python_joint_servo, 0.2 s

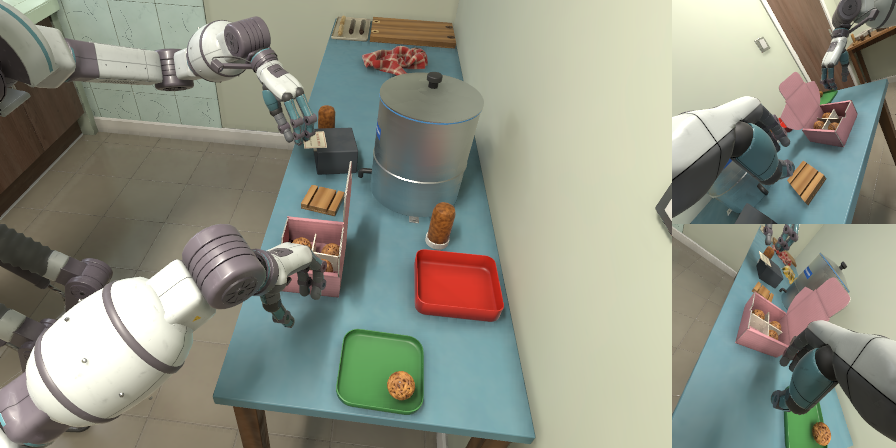R joints 91 45 -40 98 79 -73 -33, 818 -195 105, 22 -1 -98, 37 93 8, 48, tips 21 24 153, 30 92 154, 6 92 154. L joints 74 56 -22 118 73 -60 1, 740 225 179, 29 -25 -93, -70 60 -38, 26, tips 21 -35 153, 30 -81 154, 6 -81 154. Torso joints 282. Base. Camera 915 -686 759, -6 73 -68, 99 11 4
right.servo_j([1.587, 0.782, -0.706, 1.716, 1.380, -1.281, -0.582])
right.gripper.move(0.048)
right.move_thumb(0.021, 0.024, 0.153)
right.move_index(0.030, 0.092, 0.154)
right.move_middle(0.006, 0.092, 0.154)
left.servo_j([1.298, 0.977, -0.391, 2.066, 1.278, -1.055, 0.021])
left.gripper.move(0.026)
left.move_thumb(0.021, -0.035, 0.153)
left.move_index(0.030, -0.081, 0.154)
left.move_middle(0.006, -0.081, 0.154)
torso.move(0.282)
base.move(0.000, 0.000, 0.000)

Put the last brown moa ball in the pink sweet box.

right.servo_j([1.606, 0.772, -0.696, 1.599, 1.412, -1.273, -0.791])
right.gripper.move(0.047)
right.move_thumb(0.021, 0.025, 0.153)
right.move_index(0.030, 0.091, 0.154)
left.servo_j([1.299, 0.977, -0.392, 2.065, 1.278, -1.056, 0.021])
